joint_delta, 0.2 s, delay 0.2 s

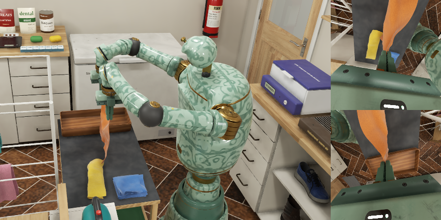R joints 113 46 -89 100 146 -125 8, 483 -232 265, 0 -1 -100, 100 1 0, 2. L joints 110 4 -85 76 143 -122 26, 485 -27 265, 0 0 -100, -100 -1 0, 2. Torso joints 318. Base. Camera 712 1371 1132, -28 -82 -50, -96 28 8

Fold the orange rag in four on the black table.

R504498498505505501507498 L503514499519506500505498 B500500500
